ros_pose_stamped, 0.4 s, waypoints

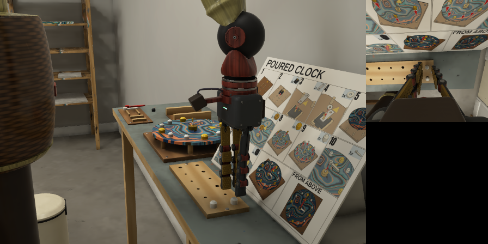R 518 -415 55, 0 0 -100, -1 -100 0, 25. Base. Camera 200 -1029 369, 31 91 -27, 95 -32 -1
pose: {position: {x: 0.5179, y: -0.4148, z: 0.0554}, orientation: {x: -1.000, y: 0.006, z: -0.001, w: 0.002}}
gripper: {position: 0.0255}
base: {forward: 0.0000, left: 0.0000, turn_left: 0.000}

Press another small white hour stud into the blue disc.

pose: {position: {x: 0.5187, y: -0.4138, z: 0.0553}, orientation: {x: -1.000, y: 0.008, z: 0.002, w: -0.001}}
base: {forward: -0.0001, left: 0.0002, turn_left: 0.001}
